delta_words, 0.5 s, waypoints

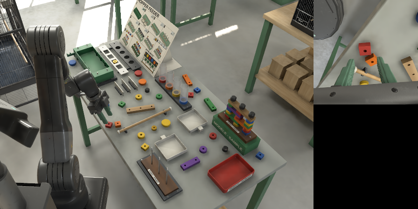R -216 1083 984, 33 94 -10, 28 0 96, 43. Base. Camera 1143, 1 71 70, 100 -1 0

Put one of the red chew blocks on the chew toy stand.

R down 43 tipaway 0
